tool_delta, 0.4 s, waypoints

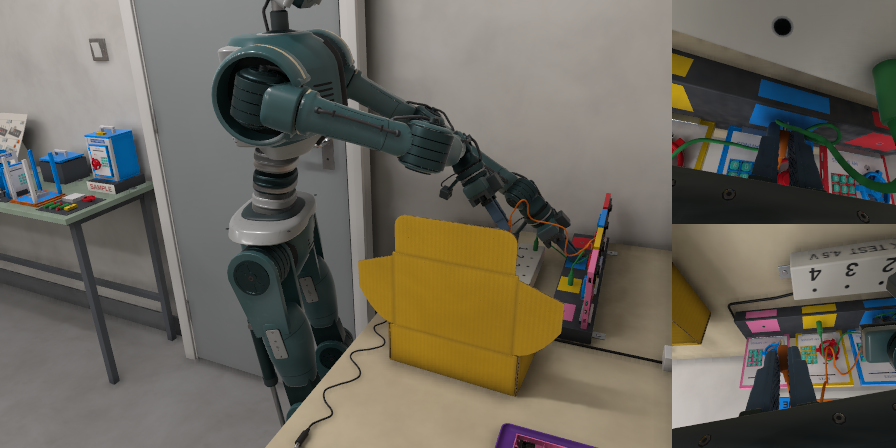R 352 497 1154, 49 79 -36, 43 14 89, 10. L 558 626 1247, 64 75 -16, 31 -7 95, 11. Base. Camera 676, -2 38 93, 100 6 0

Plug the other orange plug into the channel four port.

R500500501500500500490 L509500504507502495490 B500500500
